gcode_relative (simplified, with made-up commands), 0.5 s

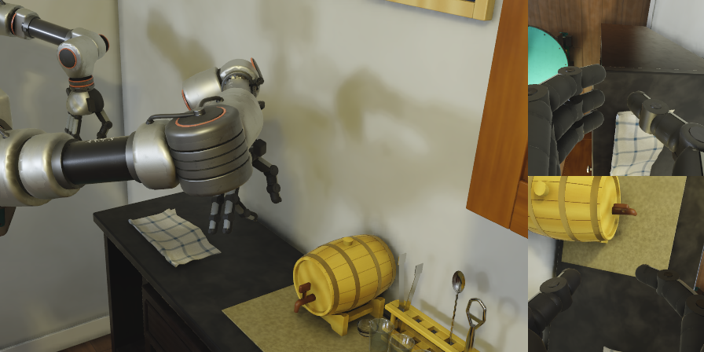R 521 -343 1145, 29 -36 -88, -95 -23 -22, 47, tips 0 -40 145, 23 102 129, 0 25 147, -23 102 129. L 426 291 1079, 9 0 -100, 100 0 9, 19, tips 0 19 145, 23 -18 147, 0 -18 146, -23 -18 146. Base. Camera -108 -1244 1685, 53 75 -40, 83 -56 4

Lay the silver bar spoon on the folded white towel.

T1 G91 G1 X53.9 Y-98.8 Z8.9 A-10.9 B0.9 C2.5 S26.9
T1 M100 (thumb) 0.0 7.8 -1.3
T1 M100 (index) 0.0 -2.4 2.3
T1 M100 (middle) 0.0 -8.9 -2.0
T1 M100 (ring) 0.0 -1.0 1.0
T2 G91 G1 X0.0 Y0.0 Z0.0 A0.0 B0.0 C0.0 S19.0
